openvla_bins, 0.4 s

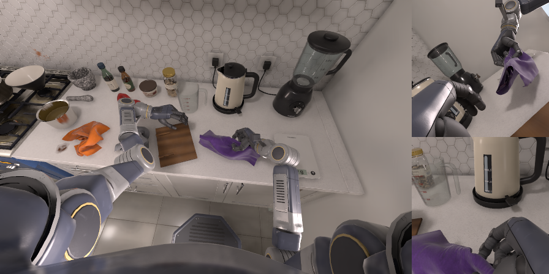R 115 22 678, -65 32 69, 16 -83 53, 6, tips 19 27 108, 20 52 110, 6 45 63, -10 42 56, -22 42 51. L -125 -58 740, 61 44 65, -79 32 53, 60, tips 15 -9 124, 24 -84 125, 6 -84 125, -10 -40 66, -21 -39 59. Base. Head 6 57. Camera 1095, 0 -54 -84

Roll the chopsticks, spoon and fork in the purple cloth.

132 110 128 129 122 123 0 128 128 128 128 128 128 128 128 128 128 128 128 128 128 128 119 128 126 128 131 123 160 128 128 128 128 128 128 128 128 128 128 128 128 128 128 128 128 128 128 128 128
